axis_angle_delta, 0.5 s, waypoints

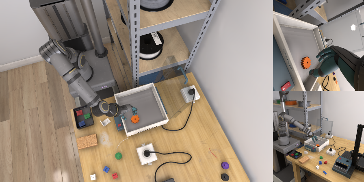R 441 202 855, 31 13 -94, -27 96 4, 42, tips 13 12 105, 18 68 106, 3 64 106. Camera 735 154 1821, -40 12 -91, 32 95 -1

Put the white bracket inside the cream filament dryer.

position: -2.4 -11.5 0.3; rotation: -0.38 0.92 0.07 14.1; gripper: 2.0; thumb: 0.0 1.1 0.0; index: 0.0 -1.3 0.0; middle: 0.0 -0.9 0.0
